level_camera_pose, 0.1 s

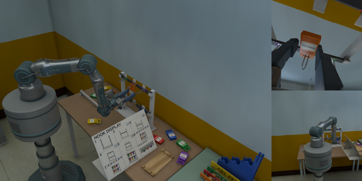R -43 952 1463, 73 -31 61, -64 0 77, 55. Base. Camera 1240, 0 55 84, 100 -1 0
R489738616573469561436500577055 B500500500

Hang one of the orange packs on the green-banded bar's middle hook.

R489738616573469561436500577062
